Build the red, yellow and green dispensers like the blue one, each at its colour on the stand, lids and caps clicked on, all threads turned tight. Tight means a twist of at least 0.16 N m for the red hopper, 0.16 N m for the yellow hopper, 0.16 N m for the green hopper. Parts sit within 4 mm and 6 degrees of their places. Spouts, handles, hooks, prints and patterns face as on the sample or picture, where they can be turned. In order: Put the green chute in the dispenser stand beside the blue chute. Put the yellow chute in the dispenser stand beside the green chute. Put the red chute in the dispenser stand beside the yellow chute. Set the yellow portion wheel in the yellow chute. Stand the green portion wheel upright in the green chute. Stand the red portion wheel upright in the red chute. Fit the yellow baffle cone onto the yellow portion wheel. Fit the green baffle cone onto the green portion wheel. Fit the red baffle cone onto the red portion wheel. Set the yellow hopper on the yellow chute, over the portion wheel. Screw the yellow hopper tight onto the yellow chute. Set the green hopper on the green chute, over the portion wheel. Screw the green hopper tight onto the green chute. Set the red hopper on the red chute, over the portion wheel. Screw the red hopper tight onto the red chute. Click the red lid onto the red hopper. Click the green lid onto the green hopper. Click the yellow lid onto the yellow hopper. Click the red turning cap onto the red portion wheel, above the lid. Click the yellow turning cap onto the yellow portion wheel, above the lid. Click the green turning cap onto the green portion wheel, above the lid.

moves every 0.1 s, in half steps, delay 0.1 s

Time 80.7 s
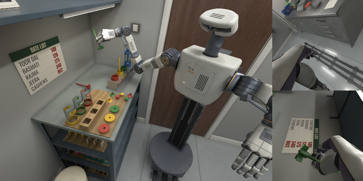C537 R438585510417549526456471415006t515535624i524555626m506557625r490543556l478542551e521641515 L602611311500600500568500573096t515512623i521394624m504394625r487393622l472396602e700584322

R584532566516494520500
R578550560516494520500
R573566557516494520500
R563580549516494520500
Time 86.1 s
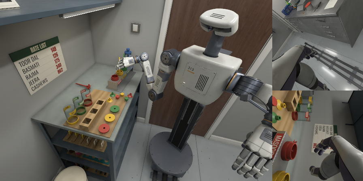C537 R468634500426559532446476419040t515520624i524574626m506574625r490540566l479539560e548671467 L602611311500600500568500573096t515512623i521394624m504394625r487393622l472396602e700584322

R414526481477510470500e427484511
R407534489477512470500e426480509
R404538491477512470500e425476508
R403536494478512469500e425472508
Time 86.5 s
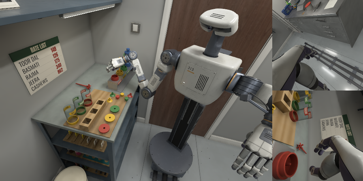C537 R450642497444578526434477428040t515520624i524574626m506574625r490540566l479539560e532667469 L602611311500600500568500573096t515512623i521394624m504394625r487393622l472396602e700584322

R405536495480512470500e427466507
R403538494477512470500
R403540494478510471500
R403538494478510471500
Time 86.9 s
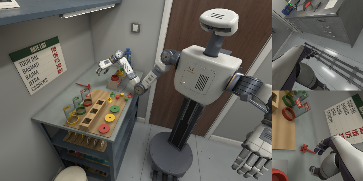C537 R431650495465592517424482437040t515520624i524574626m506574625r490540566l479539560e517659471 L602611311500600500568500573096t515512623i521394624m504394625r487393622l472396602e700584322

R402540495478512471500
R403540494478512471500
R402540495478512471500
R403540494478512471500
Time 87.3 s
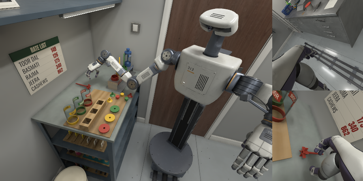C537 R411658494487599504416491447040t515520624i524574626m506574625r490540566l479539560e501646474 L602611311500600500568500573096t515512623i521394624m504394625r487393622l472396602e700584322

R416536495480510475500
R426532495482508478500
R443530495484506484500
R465534495490504492500
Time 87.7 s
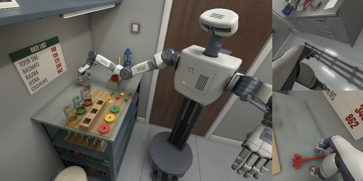C537 R397665492505600492412500453040t515520624i524574626m506574625r490540566l479539560e489628480 L602611311500600500568500573096t515512623i521394624m504394625r487393622l472396602e700584322

R484532494496502498500
R494520495
hold
hold
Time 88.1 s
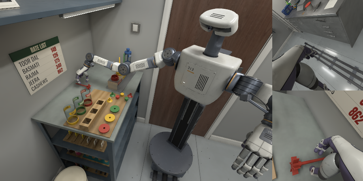C537 R395670492506599490412501453040t515520624i524574626m506574625r490540566l479539560e487625481 L602611311500600500568500573096t515512623i521394624m504394625r487393622l472396602e700584322

hold
R502512499
R502524499
R501532497
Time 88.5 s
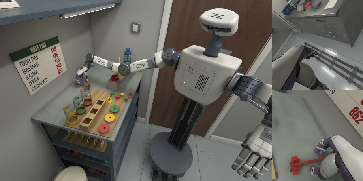C537 R395672491506599490412500453040t515520624i524574626m506574625r490540566l479539560e488626481 L602611311500600500568500573096t515512623i521394624m504394625r487393622l472396602e700584322

R501530497t500504500i500494500m500495500
R502528496
R502524496t500504500i500494500m500495500
R502514499t500504500i500494500m500495500
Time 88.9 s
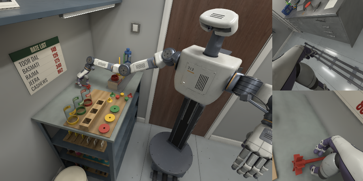C537 R395678491506599490412500453031t515523624i524569626m506569625r490540566l479539560e488627481 L602611311500600500568500573096t515512623i521394624m504394625r487393622l472396602e700584322

Ri500494500m500495500
Rt500503500i500494500m500495500
Rt500503500i500494500m500495500
Rt500504500i500494500m500495500
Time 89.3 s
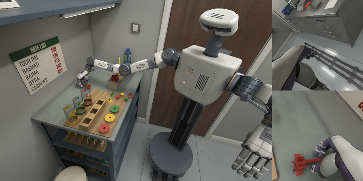C537 R395678491506599490412500453021t515527624i524562626m506564626r490540566l479539560e488627481 L602611311500600500568500573096t515512623i521394624m504394625r487393622l472396602e700584322

Rt500504500i500494500m500495500
Rt500504500i500494499m500494499
Rt500504500i500494499m500494499
Rt500505500i500494500m500494500
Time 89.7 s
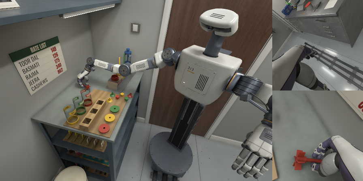C537 R395678491506599490412500453011t515530624i524554625m506558625r490540566l479539560e488627481 L602611311500600500568500573096t515512623i521394624m504394625r487393622l472396602e700584322

Rt499500500m500495500
Rt500504499i499500499m500499499l500500499
Rt500508498i499499498m500498498r500501498l500500498
R500492500t501513496i499498497m500498497r500500497l500500497
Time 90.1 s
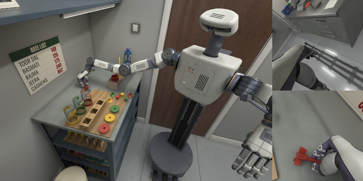C537 R395678491506599490412500453007t515532624i523553625m506555625r490540566l479539559e488627481 L602611311500600500568500573096t515512623i521394624m504394625r487393622l472396602e700584322

R500484500
R500474500i499494498m499495498r500500497l501500497
R500468500t500509498i498493498m499494498r500500497
R500472500l501501498
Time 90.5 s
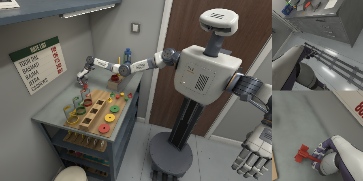C537 R395674491506599490412500453005t516534624i524553625m506556625r491540562l479539556e488627481 L602611311500600500568500573096t515512623i521394624m504394625r487393622l472396602e700584322

R500480500r500500497l500500498
R500490500
Rt501511497i499494498r500500497l500500498
hold
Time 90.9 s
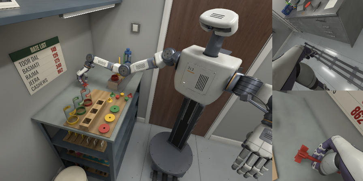C537 R395671491506599490412500453006t515533624i523553625m506555625r491540559l479540553e488627481 L602611311500600500568500573096t515512623i521394624m504394625r487393622l472396602e700584322

hold
R506494501502500503500r499501499l500501499
R514486500507496510500e517538479
R529478500512492518500
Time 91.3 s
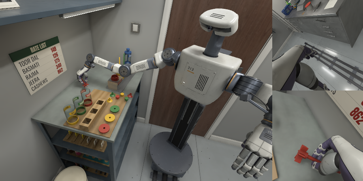C537 R397670491503600492412498452005t515533624i523553625m506555625r490541557l479541552e490630479 L602611311500600500568500573096t515512623i521394624m504394625r487393622l472396602e700584322

R540472499516490523500r500501499l500501499
R547466502518488526500
R549464500519488528500
R547464502519488528500t500511497r500502499
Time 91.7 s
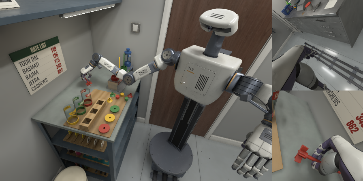C537 R405663492484599504417489445005t515533624i523553625m506555625r490541556l478542551e500645474 L602611311500600500568500573096t515512623i521394624m504394625r487393622l472396602e700584322

R549466500519488528500
R548464503520488530500
R548466503520488530500
R548466503519486528500e548536492
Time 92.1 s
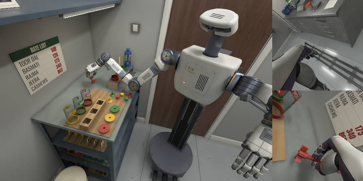C537 R414655492462591516426480436005t515533624i523553625m506555625r490543556l478542551e511655472 L602611311500600500568500573096t515512623i521394624m504394625r487393622l472396602e700584322

R548468503519486528500
R548468503519488528500
R550472502519488528500
R550474502520488530500
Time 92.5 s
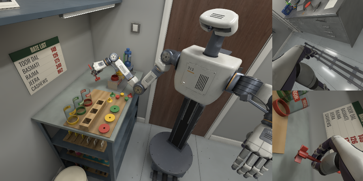C537 R424648493443578524437476426005t515533624i523553625m506555625r490543556l478542551e522662471 L602611311500600500568500573096t515512623i521394624m504394625r487393622l472396602e700584322

R551476504519488528500
R551476504519488528500
R554478504520488530500e561524497
R554482504520488530500e563522496
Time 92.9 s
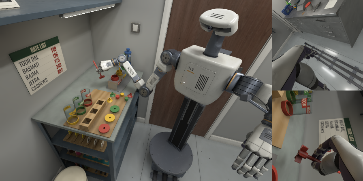C537 R434642494425560528449475418005t515533624i523553625m506555625r490543556l478542551e535668471 L602611311500600500568500573096t515512623i521394624m504394625r487393622l472396602e700584322

R554484504519488528500e565518499
R555486506520486530500m500496499e569514501
R555488506520486530500
R555488506520488530500
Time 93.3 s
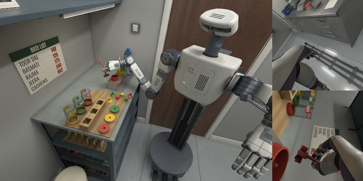C537 R445638495412539528462478410005t515534624i523553625m506555625r490543556l478542551e549671471 L602611311500600500568500573096t515512623i521394624m504394625r487393622l472396602e700584322

R555488506519488528500
R555490506519488528500
R555490506519488528500
R552492505519488528500e553500488
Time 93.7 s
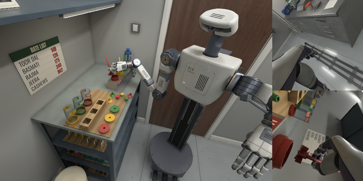C537 R457635496404516524474485405005t515534624i523553625m506555626r490543556l478542551e563672471 L602611311500600500568500573096t515512623i521394624m504394625r487393622l472396602e700584322

R546496507518490526500
R531510506512494518500
R517522503507496510500
R504520499
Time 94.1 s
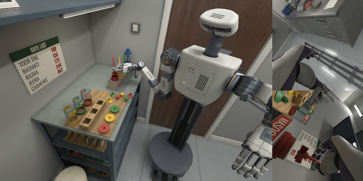C537 R464636497402500519481491402005t515534624i523553625m506555626r490543556l478542551e570672468 L602611311500600500568500573096t515512623i521394624m504394625r487393622l472396602e700584322

R500514500
R500508500
R500504500
hold
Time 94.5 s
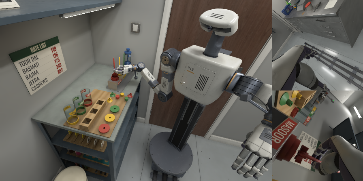C537 R464638497402500519481491402005t515534624i523553625m506555626r490543556l478542551e571672467 L602611311500600500568500573096t515512623i521394624m504394625r487393622l472396602e700584322

hold
R500504500499500503500i499495498m499495497
R500508500498500504500
R500508500498500504500
R498508501498500504500
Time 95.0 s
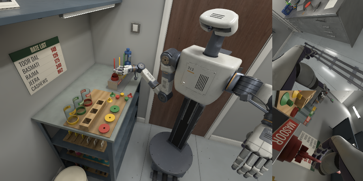C537 R464639497402498519481490402005t515534624i523553625m506555625r490543556l478542551e571672465 L602611311500600500568500573096t515512623i521394624m504394625r487393622l472396602e700584322

hold
hold
R500506500
R502514499
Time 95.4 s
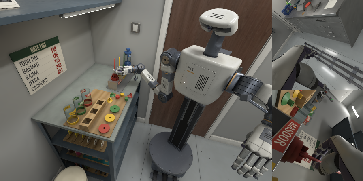C537 R464640497402497519481489402005t515534624i523553625m506555625r490543556l478542551e571672465 L602611311500600500568500573096t515512623i521394624m504394625r487393622l472396602e700584322

R502518499
R500516500
R498514501500500500500
Rm500498499
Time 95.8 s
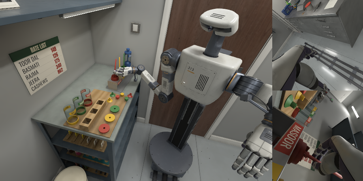C537 R464642497402496519481489402005t513533624i524554626m505554624r490543556l478542551e572672463 L602611311500600500568500573096t515512623i521394624m504394625r487393622l472396602e700584322

hold
hold
R499494498t504511496i499493497
R499486498
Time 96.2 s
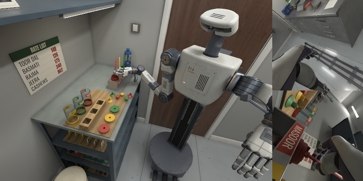C537 R464642497402497519481488402005t513534624i524554626m506554624r490543556l478542551e572672463 L602611311500600500568500573096t515512623i521394624m504394625r487393622l472396602e700584322

R497480499
R500480500
R501486502
hold
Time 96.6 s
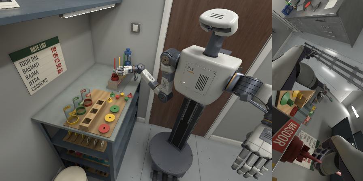C537 R464639497402497519481489402005t513534623i524553625m506555625r490543556l478542551e571672465 L602611311500600500568500573096t515512623i521394624m504394625r487393622l472396602e700584322

hold
Rt504510498m500496499
hold
hold
R500502500503500498500
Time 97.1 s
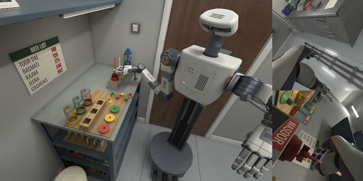C537 R464638497402497519481489402005t514534624i524553625m506555625r490543556l478542551e571672465 L602611311500600500568500573096t515512623i521394624m504394625r487393622l472396602e700584322

R500502500507500495500
R500502500507500495500
R500502500507500495500
R500504500t505511497i498493498
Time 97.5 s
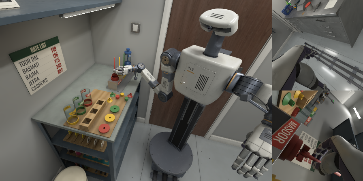C537 R464639497402499519481493402005t514534624i524553625m506555625r490543556l478542551e572672467 L602611311500600500568500573096t515512623i521394624m504394625r487393622l472396602e700584322

hold
R500502500
hold
hold
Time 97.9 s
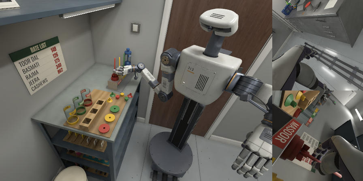C537 R464640497402499519481494402005t515534624i524554626m506554625r490543556l478542551e572672467 L602611311500600500568500573096t515512623i521394624m504394625r487393622l472396602e700584322

R500504500504500499500i497491496
R498504501507500500500
R499504498
R499502498
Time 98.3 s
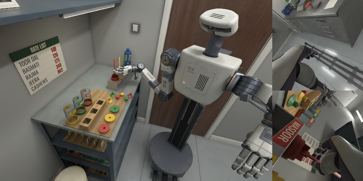C537 R464640497402499519481498402005t515534624i523553625m506554625r490543556l478542551e572672468 L602611311500600500568500573096t515512623i521394624m504394625r487393622l472396602e700584322

R500508500
R500514500i499493497
R500518500
R500516500e498500489
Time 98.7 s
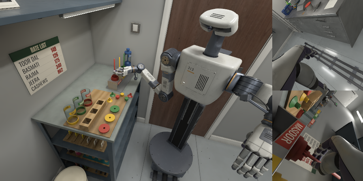C537 R464642498402498519481497402005t515533624i524553625m506553625r490543556l478542551e573672467 L602611311500600500568500573096t515512623i521394624m504394625r487393622l472396602e700584322

R499514498
R499506498t499508497i499496499m500497498
Rm500498499
hold
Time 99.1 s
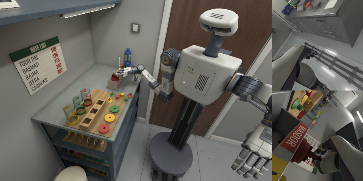C537 R463644497402499519481497402000t516540622i523550624m506550623r490543556l478542551e573672465 L602611311500600500568500573096t515512623i521394624m504394625r487393622l472396602e700584322

Rt499499502i501500501m501501503r500497510l501497509
Rt499499502
R500504500t499500502
R500510500t499504500l500500502
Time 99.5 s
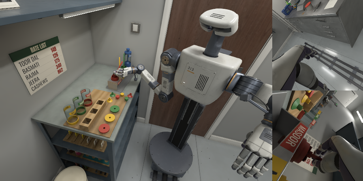C537 R464644497402499519481498402000t515539625i524551625m507551626r490540565l479539559e573672465 L602611311500600500568500573096t515512623i521394624m504394625r487393622l472396602e700584322

R500512500t500503499i499498499m500498499e515498511
Rt501507497i498496499m499496498r500500499l500501498e538492542
Rt503512495i498495498m499494497r500500497l501500497e554484565
Rl501500497e557478572
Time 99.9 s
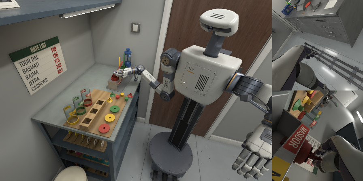C537 R464645497402499519481497402000t514540624i523549625m506549625r490540564l479539558e579670472 L602611311500600500568500573096t515512623i521394624m504394625r487393622l472396602e700584322

Ri499495498r500500497l501500497e554472575
Rt502510497r500500497e549468575
Rl500500498e543462577
Rr500500497l500500498e538460576
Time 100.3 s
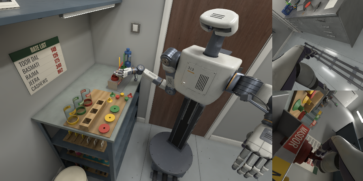C537 R464645497402499519481497402000t515540624i523549625m506549625r490540561l479539555e589664488 L602611311500600500568500573096t515512623i521394624m504394625r487393622l472396602e700584322

Rl500500498e532456575
Rr500501497l500501498e527456571
Rl500501498e520454568
Re515452565
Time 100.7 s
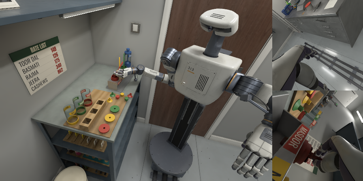C537 R464645497402499519481497402000t515540624i523549625m506549625r491541558l479540553e595655503 L602611311500600500568500573096t515512623i521394624m504394625r487393622l472396602e700584322

R500506500t501506498i499498499m500498499e510462546
R500512500t500501500i500499500m500499500r500499501l500499501
R498514501t500498500i500502500m500502500
R497512499t500496500i500504500m500504500
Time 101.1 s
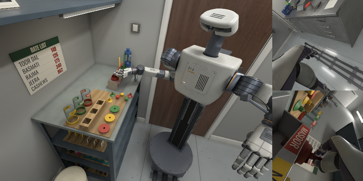C537 R464646497402499519481497402000t514539624i524551626m506549625r491540558l478539553e596650508 L602611311500600500568500573096t515512623i521394624m504394625r487393622l472396602e700584322

Rt500491500i500511499m500511501r500500502l500500502
Rt501487500i501517500m500515501r500500503l501499502
R510502500i501517499m500512500r500500503l500501504
R525500495t501496500i500508499l500500503e526490492
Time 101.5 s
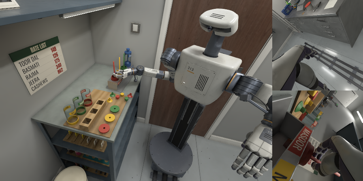C537 R464647497402499519481497402022t515527624i524565626m506563625r491540561l479539555e597651507 L602611311500600500568500573096t515512623i521394624m504394625r487393622l472396602e700584322

R536500485497498495500t500501500i500501500r500500502l500500503e534478501
R533498470489492488500t500503500r500500502l500500502
R521496456483486482500e511474524
R506496452481482479500r500500502l500500502e491478536
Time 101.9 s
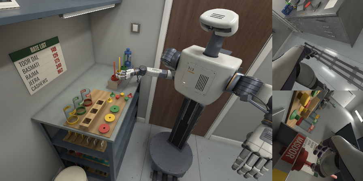C537 R470647491401507514485492401022t515528624i524566625m506565625r491540563l478539558e602645510 L602611311500600500568500573096t515512623i521394624m504394625r487393622l472396602e700584322

R496496449477482477500
R494496448476482475500r499500502
R494498446477482474500
R493502447479482473500r500501501
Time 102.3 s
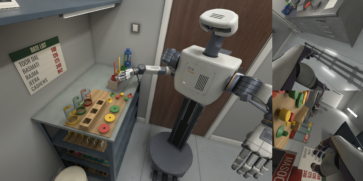C537 R470647480403526499496478403022t515528624i524566625m506565625r490539565l478539560e596639521 L602611311500600500568500573096t515512623i521394624m504394625r487393622l472396602e700584322

R493506447481484472500r500501501e449470550
R493510444483484468500e445478540
R492512442485486467500e441488531
R492514442486486466500e437496524
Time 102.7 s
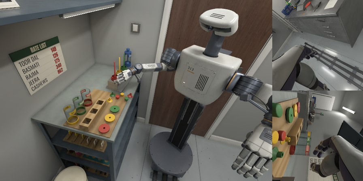C537 R468650468412545484500466406022t515528624i524566625m506565625r490540566l478539560e584634529 L602611311500600500568500573096t515512623i521394624m504394625r487393622l472396602e700584322

R492514442489488466500e436502517
R492514440489488466500e434510509
R491514438489490464500e430518500
R490514439493492461500e428524491
